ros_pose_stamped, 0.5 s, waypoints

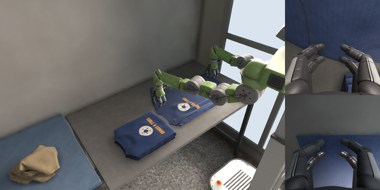R 687 -295 34, 0 0 -100, -100 0 0, 40, tips 18 -28 147, 18 28 147, -18 27 147, -18 -28 147. L 687 305 33, -1 0 -100, -100 0 1, 40, tips 18 28 147, 18 -28 147, -18 -28 147, -18 28 147. Base. Camera -333 1105 1106, 67 -43 -60, -58 -81 -6
right_pose: {position: {x: 0.6867, y: -0.2954, z: 0.0343}, orientation: {x: 0.707, y: -0.707, z: 0.000, w: 0.000}}
right_gripper: {position: 0.0398}
right_thumb: {thumb_x: 0.0183, thumb_y: -0.0280, thumb_z: 0.1468}
right_index: {index_x: 0.0184, index_y: 0.0278, index_z: 0.1466}
right_middle: {middle_x: -0.0184, middle_y: 0.0274, middle_z: 0.1467}
right_ring: {ring_x: -0.0184, ring_y: -0.0279, ring_z: 0.1469}
left_pose: {position: {x: 0.6867, y: 0.3049, z: 0.0335}, orientation: {x: 0.708, y: -0.706, z: -0.003, w: 0.002}}
left_gripper: {position: 0.0397}
left_thumb: {thumb_x: 0.0183, thumb_y: 0.0276, thumb_z: 0.1466}
left_index: {index_x: 0.0184, index_y: -0.0281, index_z: 0.1467}
left_middle: {middle_x: -0.0184, middle_y: -0.0277, middle_z: 0.1467}
left_ring: {ring_x: -0.0184, ring_y: 0.0276, ring_z: 0.1467}
base: {forward: 0.0000, left: 0.0000, turn_left: 0.000}

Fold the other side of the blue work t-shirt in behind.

right_pose: {position: {x: 0.6903, y: -0.2953, z: 0.0152}, orientation: {x: 0.707, y: -0.707, z: 0.002, w: -0.001}}
right_gripper: {position: 0.0395}
right_thumb: {thumb_x: 0.0183, thumb_y: -0.0281, thumb_z: 0.1468}
right_index: {index_x: 0.0184, index_y: 0.0279, index_z: 0.1466}
right_middle: {middle_x: -0.0184, middle_y: 0.0275, middle_z: 0.1467}
right_ring: {ring_x: -0.0184, ring_y: -0.0280, ring_z: 0.1468}
left_pose: {position: {x: 0.6900, y: 0.3050, z: 0.0138}, orientation: {x: 0.708, y: -0.706, z: -0.001, w: -0.001}}
left_gripper: {position: 0.0399}
left_thumb: {thumb_x: 0.0183, thumb_y: 0.0275, thumb_z: 0.1465}
left_index: {index_x: 0.0184, index_y: -0.0281, index_z: 0.1466}
left_middle: {middle_x: -0.0184, middle_y: -0.0281, middle_z: 0.1467}
left_ring: {ring_x: -0.0184, ring_y: 0.0280, ring_z: 0.1466}
base: {forward: -0.0002, left: 0.0000, turn_left: 0.000}
